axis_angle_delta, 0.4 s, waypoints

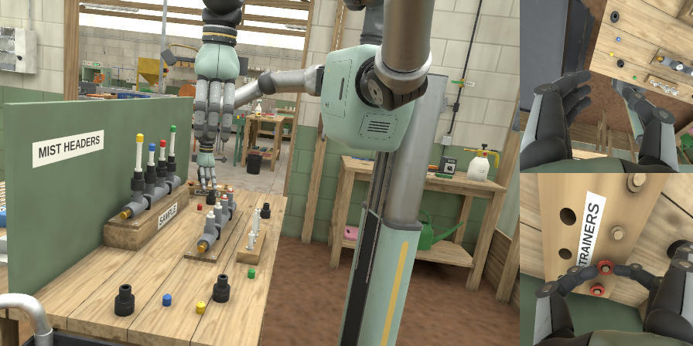R 487 -494 41, 0 2 -100, -28 96 2, 19, tips 0 -20 129, 23 100 132, 0 16 130, -23 98 133. L 494 398 397, -1 0 -100, 0 -100 0, 47, tips 0 33 144, 23 -31 147, 0 -31 147, -23 -31 147. Base. Camera 512 1092 483, -16 -96 -22, -98 14 12

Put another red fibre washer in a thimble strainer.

right position: -0.1 1.1 2.8; rotation: 0.04 0.07 1.00 0.3; gripper: 0.4; thumb: 0.0 0.3 -0.2; index: 0.0 -0.8 0.6; middle: 0.0 -0.4 -0.2; ring: 0.0 -0.5 0.4
left position: 0.0 0.0 0.0; rotation: -0.24 -0.96 0.13 0.4; gripper: 4.7; thumb: 0.0 0.0 0.0; index: 0.0 0.0 0.0; middle: 0.0 0.0 0.0; ring: 0.0 0.0 0.0
base: 0.0 0.0 0.0
